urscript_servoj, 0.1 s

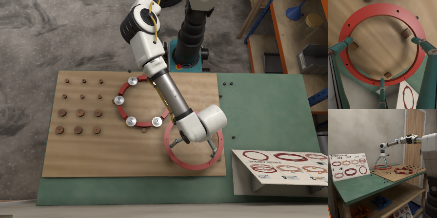R joints 112 15 -124 57 -61 74 106, 702 -57 72, 0 0 -100, -30 96 0, 175, tips 0 -100 194, 86 50 194, -86 50 194. Torso joints 257. Base. Camera 900 -238 1020, -33 5 -94, 0 100 6
servoj([1.9582, 0.2618, -2.1685, 0.9891, -1.0569, 1.2951, 1.8476])
rq_move(0)
set_thumb([0.000, -0.100, 0.194])
set_index([0.086, 0.050, 0.194])
set_middle([-0.086, 0.050, 0.194])
set_torso([0.257])
set_base([0.000, 0.000, 0.0000])

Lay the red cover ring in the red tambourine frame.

servoj([2.0342, 0.4157, -2.1935, 1.2292, -1.0984, 1.2518, 1.9080])
set_thumb([0.000, -0.133, 0.177])
set_index([0.129, 0.077, 0.163])
set_middle([-0.130, 0.077, 0.163])
set_base([0.000, 0.000, 0.0002])
